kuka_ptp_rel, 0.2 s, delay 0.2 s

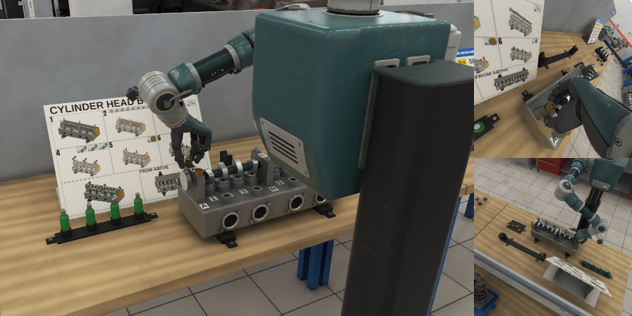R joints 89 2 -111 87 -108 101 -27, 504 52 173, 0 1 -100, 42 -91 0, 29, tips 14 25 124, 24 69 125, 7 70 125, -10 40 66, -21 39 60. Torso joints 848. Base. Camera -426 442 640, 79 -45 -42, -48 -88 3

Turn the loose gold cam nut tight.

PTP_REL {A1 2.90, A2 5.94, A3 -3.90, A4 7.68, A5 -10.04, A6 -13.38, A7 -14.75}
